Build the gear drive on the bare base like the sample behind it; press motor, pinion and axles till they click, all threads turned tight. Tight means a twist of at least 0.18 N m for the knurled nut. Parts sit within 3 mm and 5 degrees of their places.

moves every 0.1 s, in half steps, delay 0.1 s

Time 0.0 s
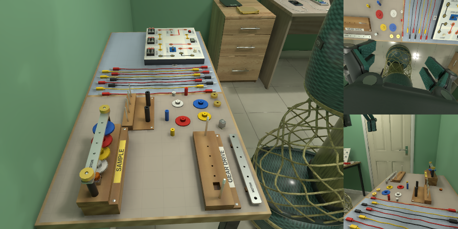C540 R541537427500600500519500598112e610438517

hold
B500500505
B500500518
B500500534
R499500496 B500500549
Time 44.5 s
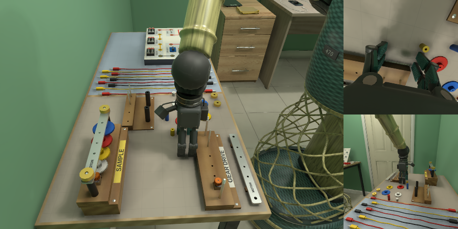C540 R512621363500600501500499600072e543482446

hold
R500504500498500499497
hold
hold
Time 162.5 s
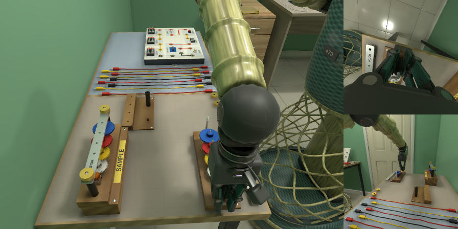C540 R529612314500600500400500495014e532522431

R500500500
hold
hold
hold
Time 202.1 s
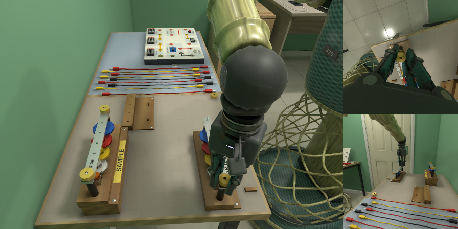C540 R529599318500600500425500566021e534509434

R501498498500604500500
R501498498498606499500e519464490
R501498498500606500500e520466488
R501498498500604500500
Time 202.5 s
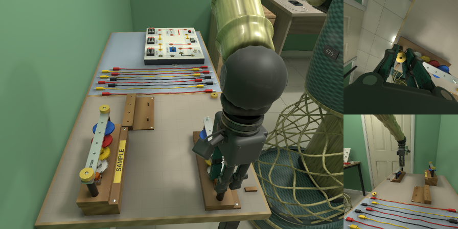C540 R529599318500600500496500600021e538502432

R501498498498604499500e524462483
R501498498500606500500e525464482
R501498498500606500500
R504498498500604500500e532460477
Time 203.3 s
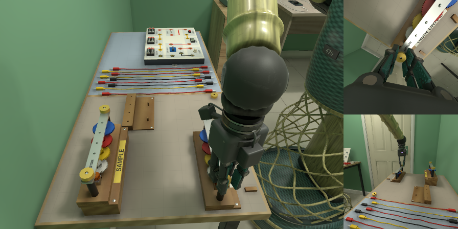C540 R528599318499600500592501539021e548488425

R501498498500408500500
R500500500500394500500e465544523
R500500500500394500500
R500502500500394500500e469544522
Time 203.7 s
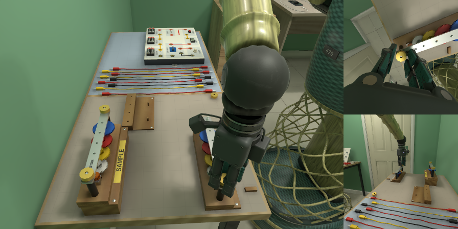C540 R529599318500600500540500592031e541497430

R499500502500394500500
R499500502500392500500e476540517
R500498500500392500500e477540515
R500500500500394500500e480538512
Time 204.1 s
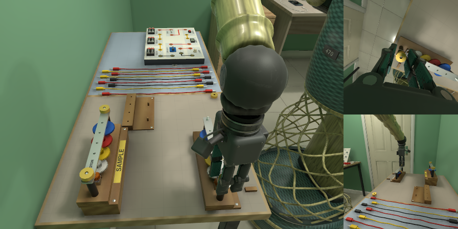C540 R529599318500600500460500592031e536506433

R500500500499396502500e483534512
R500500500499396502500e485534509
R500500500502398501500e488532506
R500500500502398501500
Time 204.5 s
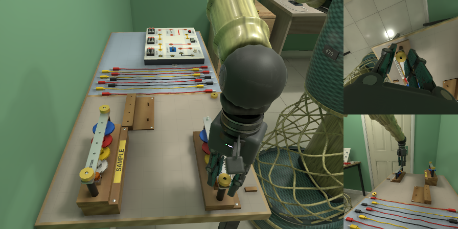C540 R529599318500600500407500536031e532513435

R503500500500398500500e489528507
R500500500499398502500
R499502502500398500500e491528505
R500500500500400500500e491528505
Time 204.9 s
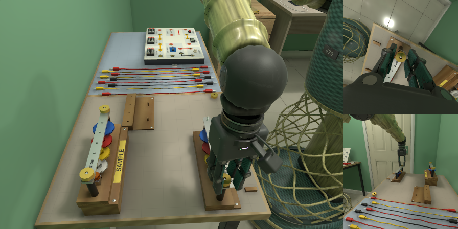C540 R529599318500600500409500460031e530519437

R501500498500400500500e492528504
R500500500499398502500
R500500500499398502500e495520503
R502500501500398500500e493526505
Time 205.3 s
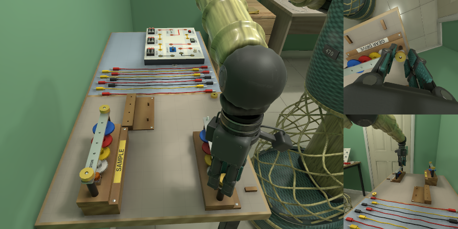C540 R529599318500600500463500407031e529524438

R500500500500398500500
R498498499499400502500e496516502
R503500500502398501500e496522502
R502500501502398501500
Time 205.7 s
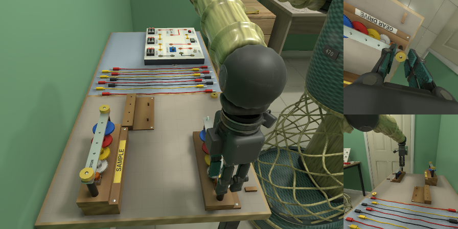C540 R529599318500600500539500408031e528529438

R500500500500398500500e497512503
R500500500500398500500e496522502
R500500500500398500500
R500500500499420502500e497510503
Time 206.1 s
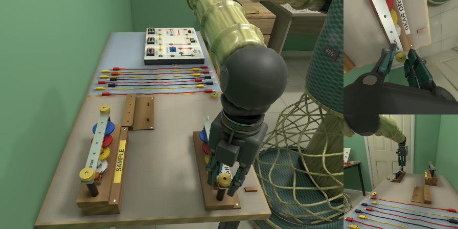C540 R529599318500600500593500462031e527531438

R500498500499460502500
hold
hold
hold
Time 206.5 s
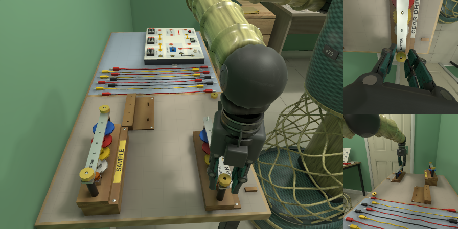C540 R529599318500600500598500479031e527532439

R500500500501542498487e501496498
R500500500501586498500e503490497
R501500498500600500500e503486500
R500500500500600500500e503484500
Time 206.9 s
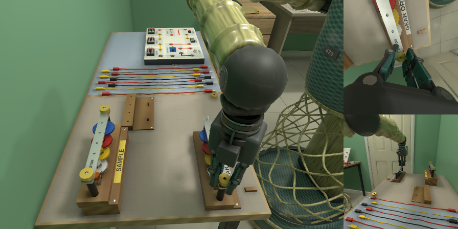C540 R529599318500600500575500434021e527531438

R500500500500600500500e503484500
R500500500500602500495e503484500
R500500500500602500500
R500500500500600500500e504482498
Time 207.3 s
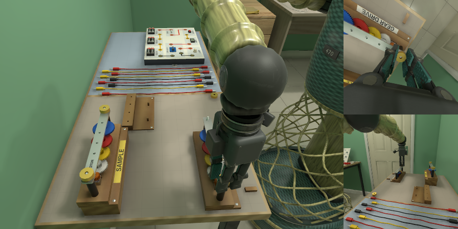C540 R529599318500600500508500400021e528526438

R500500500500600500500
R500500500500600500500e505480497
R500500500500600500500e504484498
R500500500501602498500
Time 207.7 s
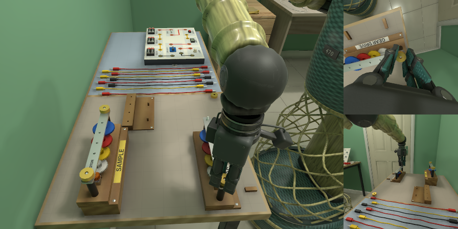C540 R529599318500600500436500423021e529523438

R500500500501602498500e508476494
R500500500500600500500e507480495
R500500500500600500500
R501500498500600500500e509474495
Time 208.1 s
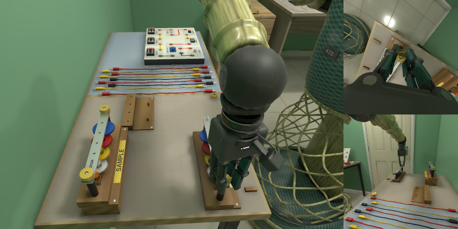C540 R529599318500600500401500489021e531517436

R501500498501602498500
R501500498501604498500e512472492
R501500498500604500500e512472492
R501500498500606500500e514470493
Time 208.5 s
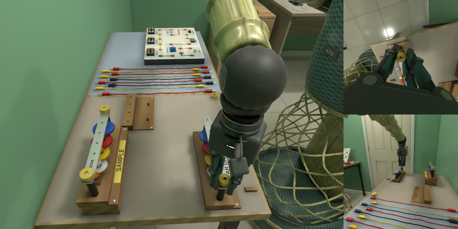C540 R529599318500600500422500563021e533511435

R501500498500606500500
R501500498500606500500e519464487
R501500498500606500500
R501500498500606500500e520466488
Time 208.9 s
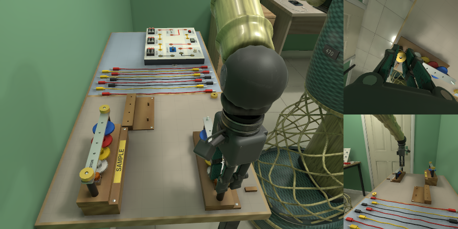C540 R529599318500600500492500600021e538502432

R501500498500606500500
R501500498501606498500e527462483
R501500498500596500500
R501500498500568500500e517476488
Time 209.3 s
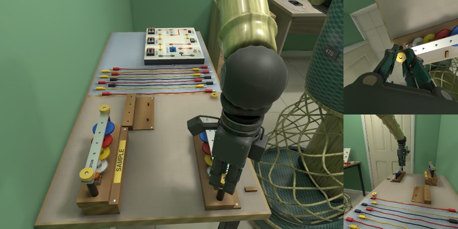C540 R528599318500600500565500576021e543494429

R501500498500546500500
R501500498500536500500
R501500498500534500500
R504500498500534500500e509490495
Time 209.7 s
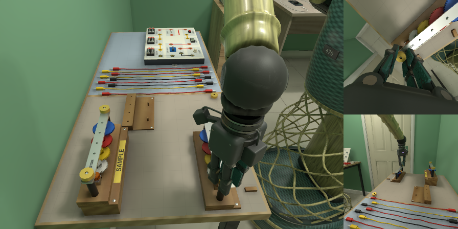C540 R528599318500600500585500552021e546491426

R504500498500532500500
R503500500500524500500
R503500500500502500510
R501500498500452500500e481522513
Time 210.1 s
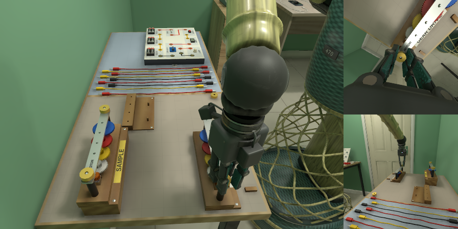C540 R529599318499600500592500538024e547489426

R501498498500410500500
R499500502500396500500e465542523
R500500500500392500500
R500500500500392500500e472542518
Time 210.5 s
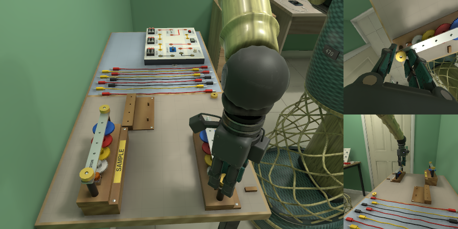C540 R529599318500600500542500591031e541498430

R499498502500394500500e474542520
R499500502500394500500e476540517
R500500500500394500500e480536512
R500500500499396502500e483532512
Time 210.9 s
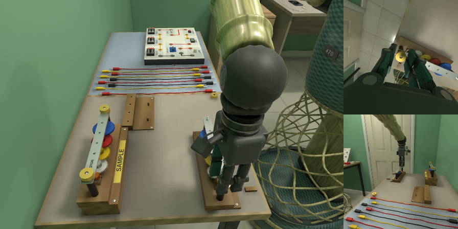C540 R529599318500600500463500593031e535506434

R500500500499398502500e484534510
R500500500500398500500
R500500500502398501500e488532505
R500500500500398503500
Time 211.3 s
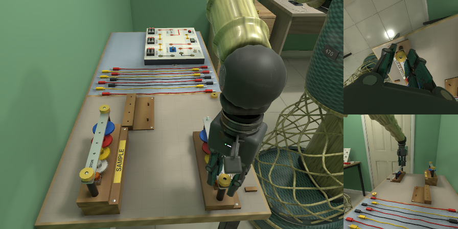C540 R529599318500600500408500539031e532513436

R500502500500398500500e489530507
R500498500500398500500e489530507
R500500500500398500500
R501500498500398500500e493524502
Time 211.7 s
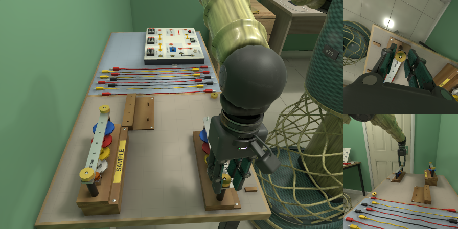C540 R528599318500600500407500463031e530519437

R503500500499398502500e492526504
R500500500499398502500e492524506
R499500502500398500500e493524505
R502502501502398501500
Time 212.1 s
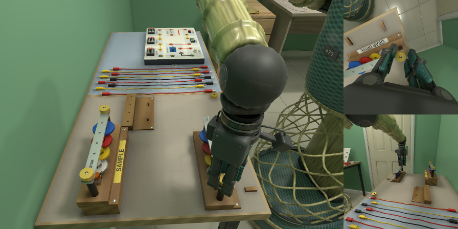C540 R529599318500600500460500408031e528525438

R500500500500400503500e496518502
R500498500500398500500
R500500500500398500500e496518502
R500500500500398500500e496520502
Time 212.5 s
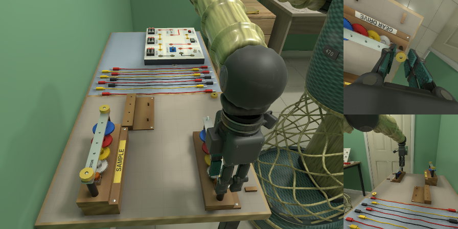C540 R529599318500600500536500407031e528528438

R500500500500400500500e496520502
R500500500500400500500e497516500
R500500500499398502500e497514500
R500500500499410502500
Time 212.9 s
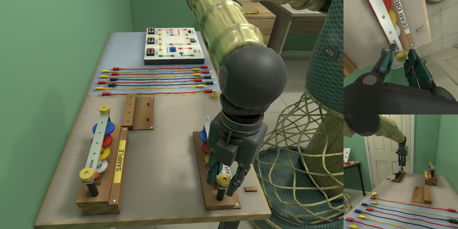C540 R529599318500600500591500458031e527532439

R500498500500450500500e499506502
hold
R500500500500498500500
hold
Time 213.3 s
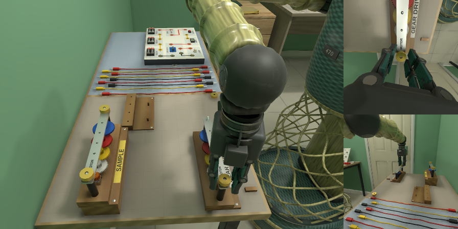C540 R529599318500600500598500480031e527533439

hold
R503500500500544500486e501494498
R501500498500586500500e503490497
R500500500500598500500
R500500500500600500500e503484500
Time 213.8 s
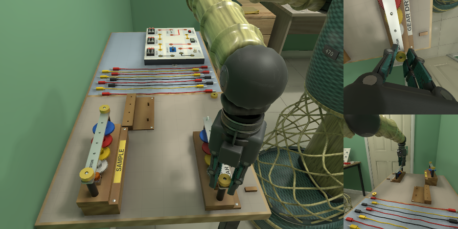C540 R529599318500600500581500442021e527530438

R500500500501602498500e503490497
R500500500501602498500e504486495
R500500500500600500500e504480498
R500500500500600500500e504482498
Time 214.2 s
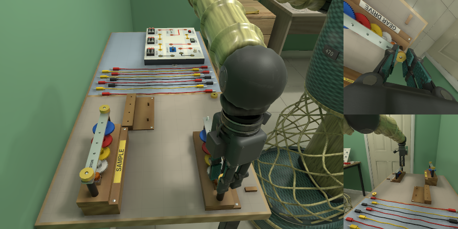C540 R529599318500600500517500402021e528527438

R500500500500600500500e504482498
R500500500500600500500e504482498
R500500500500600500500
R500500500500602500500e507478495
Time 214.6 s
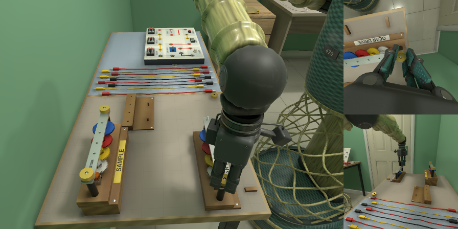C540 R529599318500600500444500417021e529523437

R500500500500602500500
R500500500501600498500e507480495
R501500498501590498500
R501500498500564500500e505484497
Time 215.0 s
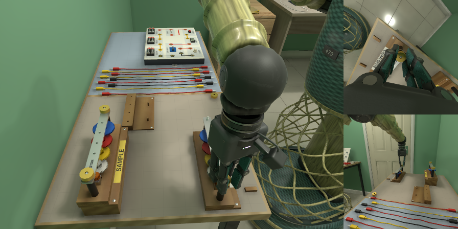C540 R529599318500600500402500479021e531518437

R500500500500542500500
R500500500500536500500
R500500500500534500500e503494497
R500500500500534500500
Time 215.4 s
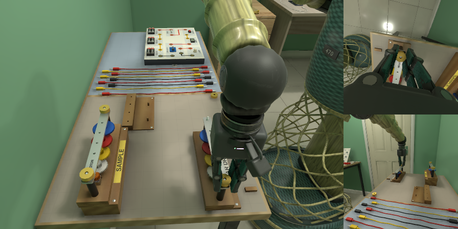C540 R529599318500600500401500513021e531516436

R501500498500540500500
R501500498500564500500e507484495
R501500498500588500500
R501500498500600500500e512472492
